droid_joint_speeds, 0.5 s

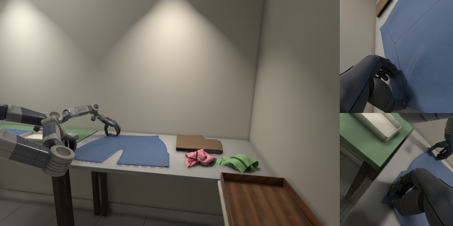R joints 6 61 -79 98 41 -73 35, 409 129 796, 0 0 -100, 64 77 0, 0, tips 17 43 122, 24 59 126, 4 57 125, -12 51 122, -28 53 109. L joints 3 74 52 28 -18 -65 -70, 746 301 799, 13 13 -98, -82 57 -4, 55, tips 14 -12 124, 21 -82 125, 4 -81 126, -13 -82 122, -28 -84 110. Torso joints 453. Base. Camera 280 -1049 1259, 58 79 -21, 81 -59 2

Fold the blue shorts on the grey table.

[0.00, 0.00, 0.00, -0.01, 0.01, 0.00, -0.01, 1.00, 0.000, 0.000, 0.000, 0.000, 0.000, 0.000, 0.000, 0.000, 0.000, 0.000, 0.000, 0.000, 0.000, 0.000, 0.000, 0.03, 0.01, -0.01, -0.10, 0.00, 0.07, 0.01, 0.44, 0.004, -0.004, 0.001, 0.000, 0.000, 0.000, 0.000, 0.000, 0.000, 0.000, 0.000, 0.000, 0.000, 0.000, 0.000, -0.001, 0.000, 0.000, 0.000]
